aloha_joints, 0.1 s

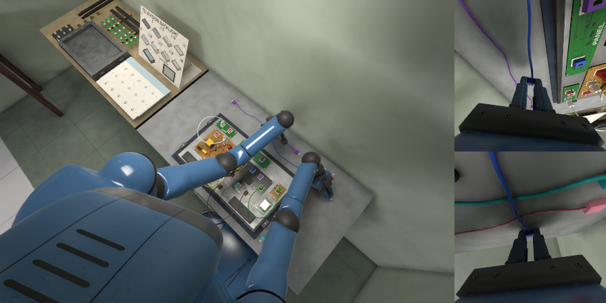R joints -16 41 41 -42 -98 109, 625 -213 25, -4 -70 -71, 100 -5 0, 17. L joints -9 41 60 -23 -103 66, 656 214 77, -1 38 -92, -89 42 18, 17. Torso joints 648. Base. Camera 153 -95 1155, 24 31 -92, 70 -71 -6
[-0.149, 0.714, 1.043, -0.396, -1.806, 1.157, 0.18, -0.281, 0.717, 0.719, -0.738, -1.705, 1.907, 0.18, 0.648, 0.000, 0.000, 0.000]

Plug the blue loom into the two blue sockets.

[-0.091, 0.716, 1.073, -0.301, -1.824, 1.110, 0.00, -0.288, 0.655, 0.943, -0.702, -1.796, 1.832, 0.00, 0.648, 0.000, 0.000, 0.000]
